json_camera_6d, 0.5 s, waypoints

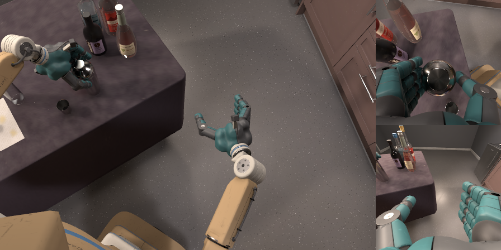R 112 -38 1124, -26 -64 73, 96 -23 14, 119, tips 0 -74 181, 43 71 184, 14 71 184, -14 71 184, -43 71 184. L -398 -199 1206, 42 13 90, 40 86 -31, 77, tips 0 54 180, 43 -50 183, 14 -50 183, -14 -50 183, -43 -50 183. Camera 1225, 5 -36 -93
{"right": {"position": [0.112, -0.038, 1.124], "rotation": [-0.081, -0.735, -0.673, 0.963, -0.232, 0.137], "gripper": 0.119, "thumb": [0.000, -0.074, 0.181], "index": [0.043, 0.071, 0.184], "middle": [0.014, 0.071, 0.184], "ring": [-0.014, 0.071, 0.184], "little": [-0.043, 0.071, 0.184]}, "left": {"position": [-0.398, -0.199, 1.206], "rotation": [0.815, -0.488, -0.312, 0.397, 0.863, -0.312], "gripper": 0.077, "thumb": [0.000, 0.054, 0.180], "index": [0.043, -0.050, 0.183], "middle": [0.014, -0.050, 0.183], "ring": [-0.014, -0.050, 0.183], "little": [-0.043, -0.050, 0.183]}}

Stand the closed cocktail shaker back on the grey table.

{"right": {"position": [0.112, -0.038, 1.123], "rotation": [-0.081, -0.735, -0.674, 0.963, -0.231, 0.137], "gripper": 0.120, "thumb": [0.000, -0.075, 0.180], "index": [0.043, 0.071, 0.184], "middle": [0.014, 0.071, 0.184], "ring": [-0.014, 0.071, 0.184], "little": [-0.043, 0.071, 0.184]}, "left": {"position": [-0.402, -0.202, 1.192], "rotation": [0.816, -0.485, -0.313, 0.392, 0.864, -0.317], "gripper": 0.117, "thumb": [0.000, 0.074, 0.180], "index": [0.043, -0.071, 0.184], "middle": [0.014, -0.078, 0.183], "ring": [-0.014, -0.071, 0.184], "little": [-0.043, -0.071, 0.184]}}
